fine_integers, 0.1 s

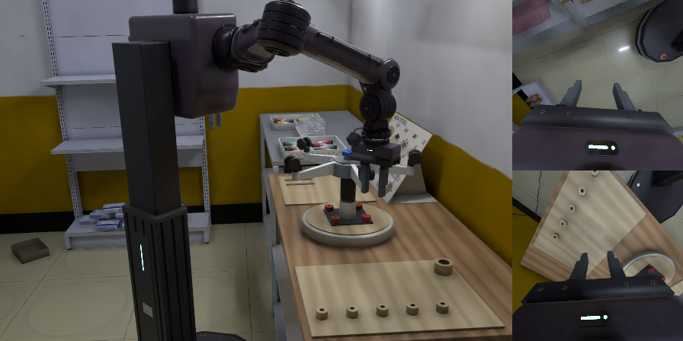R 159 -544 273, -1 0 -100, 1 100 0, 36. L 520 417 252, 0 0 -100, -93 -37 0, 59. Base. Camera -868 -1112 693, 70 65 -30, 68 -74 -3
15949,-54432,27341,-167,-31344,-16,3562,52006,41684,25194,-26002,17592,-3,5900,0,0,0

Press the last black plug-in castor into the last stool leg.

done
